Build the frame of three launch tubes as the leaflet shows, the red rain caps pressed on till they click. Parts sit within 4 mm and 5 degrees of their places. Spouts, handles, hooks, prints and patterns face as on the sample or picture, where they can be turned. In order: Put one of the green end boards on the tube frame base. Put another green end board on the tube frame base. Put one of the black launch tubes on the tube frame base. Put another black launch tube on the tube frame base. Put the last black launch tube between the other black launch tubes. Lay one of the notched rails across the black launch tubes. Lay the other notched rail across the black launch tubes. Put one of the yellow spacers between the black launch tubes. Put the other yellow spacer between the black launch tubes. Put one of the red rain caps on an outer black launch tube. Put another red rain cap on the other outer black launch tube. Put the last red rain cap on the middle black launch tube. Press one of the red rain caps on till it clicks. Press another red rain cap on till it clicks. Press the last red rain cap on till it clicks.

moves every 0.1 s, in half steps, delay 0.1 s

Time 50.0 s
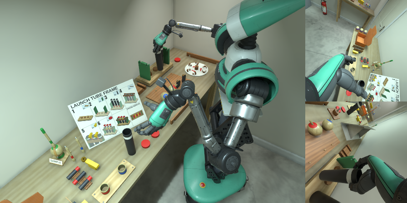C544 R494700595466590529442504419044t514515624i524573625m506574625r490542556l478542551e603665581 L479653385433555550530458586096t515512623i521394624m504394625r487393622l472396602e559686354

R417502481496504503500
R433502481496502503500
R456502486
R479502493
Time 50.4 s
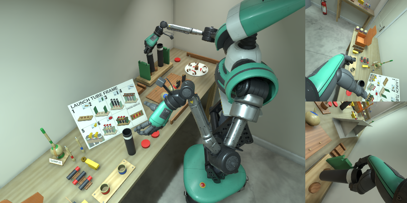C544 R479701592466590527439501421044t514515624i524573625m506574625r490542556l478542551e587668578 L479653385433555550530458586096t515512623i521394624m504394625r487393622l472396602e559686354

hold
hold
hold
hold
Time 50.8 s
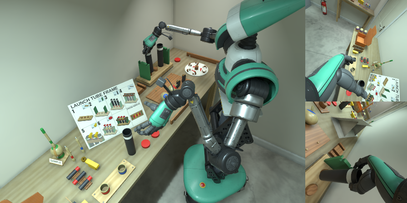C544 R477701592465590527439501420044t514515624i524573625m506574625r490542556l478542551e585669577 L479653385433554550530458586096t515512623i521394624m504394625r487393622l472396602e559686354

hold
hold
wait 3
R501500496498500502500
R499500494499500506500
